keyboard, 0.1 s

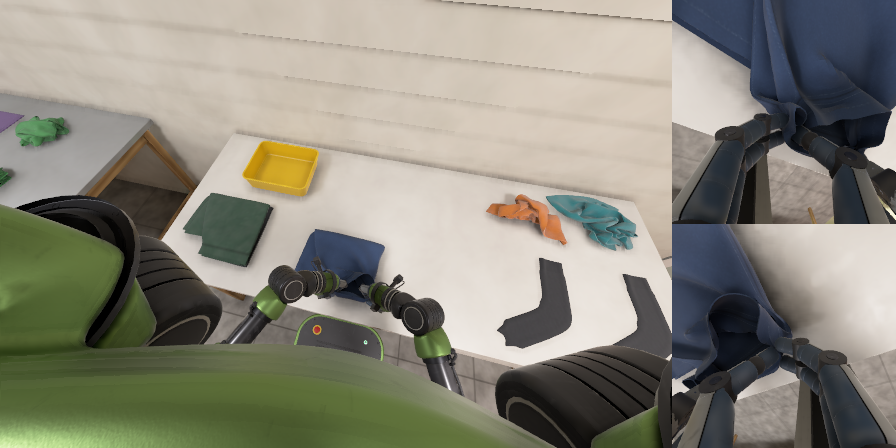R 113 761 137, -15 98 13, 75 20 -63, 0, tips 0 -14 143, 12 -1 144, -12 1 145. L -11 761 165, 19 98 4, 95 -20 25, 0, tips 0 13 143, 12 -4 145, -12 -5 146. Base. Camera 1611, 0 88 48, 100 0 0

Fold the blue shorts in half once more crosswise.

R> s1 L> a1 f1
